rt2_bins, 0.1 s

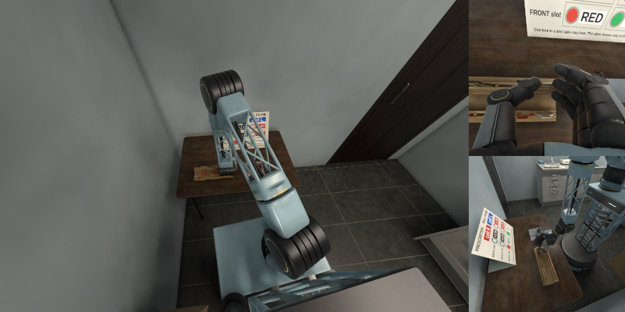R 682 89 87, 67 -13 -73, -15 -99 5, 22, tips 0 -24 175, 30 21 178, 0 21 178, -30 21 178. Camera 14 187 1022, 60 -13 -79, -21 -98 0

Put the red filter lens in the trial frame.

0 128 128 128 128 128 128 231 128 128 128 128 128 128 128 128 128 128 128 128
